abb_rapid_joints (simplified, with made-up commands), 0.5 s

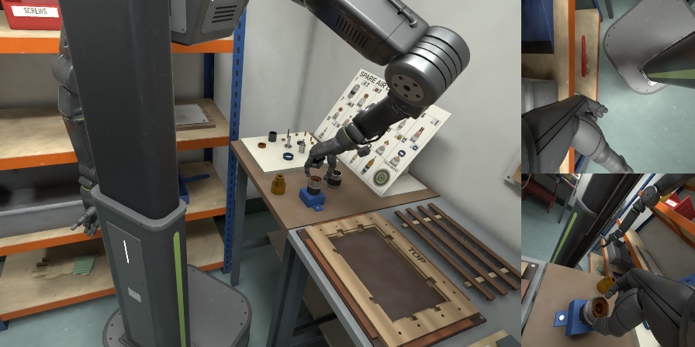R joints -12 68 -34 101 100 -55 -108, 232 -316 889, 0 1 -100, -29 96 1, 22, tips 13 16 105, 13 63 105, 5 37 62, -8 34 55, -18 33 48. L joints -25 9 -8 32 10 -25 10, -111 273 625, -81 -5 -58, -56 -18 81, 81, tips 13 10 103, 18 -89 104, 3 -90 105, -11 -90 102, -24 -88 86. Torso joints 927. Base. Camera -521 -512 1375, 75 37 -55, 49 -87 9
T_ROB_R: MoveAbsJ [-12.4,68.3,-33.8,100.6,99.6,-55.0,-107.7], v10, fine, tool0;
T_ROB_R: g_MoveTo 21.7;
T_ROB_R: Set_thumb [12.9,15.6,104.6];
T_ROB_R: Set_index [13.0,62.9,105.2];
T_ROB_R: Set_middle [5.1,36.9,62.0];
T_ROB_R: Set_ring [-8.4,33.6,55.3];
T_ROB_R: Set_little [-18.3,33.3,47.8];
T_ROB_L: MoveAbsJ [-24.6,8.9,-8.1,31.5,9.7,-24.7,10.4], v10, fine, tool0;
T_ROB_L: g_MoveTo 80.6;
T_ROB_L: Set_thumb [12.6,10.5,103.3];
T_ROB_L: Set_index [17.7,-89.1,104.2];
T_ROB_L: Set_middle [3.4,-89.6,105.2];
T_ROB_L: Set_ring [-10.5,-90.1,102.1];
T_ROB_L: Set_little [-23.7,-87.9,85.7];
Set_torso [926.5];
Set_base [0.0,0.0,0.0];

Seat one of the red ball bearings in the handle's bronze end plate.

T_ROB_R: MoveAbsJ [-13.4,70.4,-33.0,103.0,100.6,-54.3,-106.7], v30, fine, tool0;
T_ROB_R: g_MoveTo 21.8;
T_ROB_R: Set_thumb [12.7,15.0,104.6];
T_ROB_R: Set_index [12.9,62.8,105.1];
T_ROB_R: Set_middle [5.1,36.9,62.2];
T_ROB_R: Set_ring [-8.5,33.4,55.6];
T_ROB_R: Set_little [-17.9,33.2,49.9];
T_ROB_L: Set_thumb [12.6,10.4,103.3];
T_ROB_L: Set_index [17.7,-89.0,104.2];
T_ROB_L: Set_middle [3.4,-89.5,105.2];
T_ROB_L: Set_little [-23.6,-87.9,85.7];
Set_base [-0.1,0.0,0.0];
